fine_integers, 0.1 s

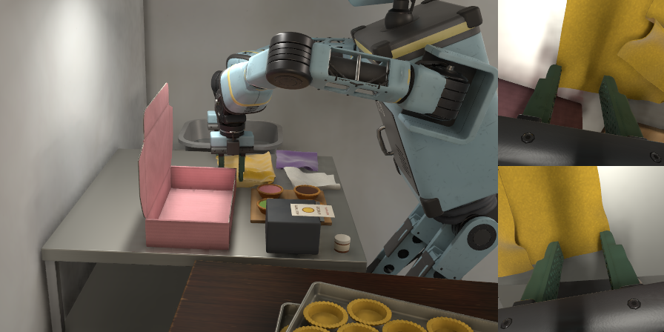R 535 -174 24, 0 1 -100, 99 13 0, 39. L 509 42 25, 0 -1 -100, -99 -13 1, 40. Base. Camera 458 1451 580, 0 -94 -35, -100 -1 3
53544,-17362,2351,-20662,-23521,-96,3864,50922,4216,2541,23494,-20640,99,3952,0,0,0

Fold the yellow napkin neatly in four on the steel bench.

53617,-17354,1469,-20670,-23526,-119,3864,50892,4186,1635,23492,-20639,107,3952,1,3,0
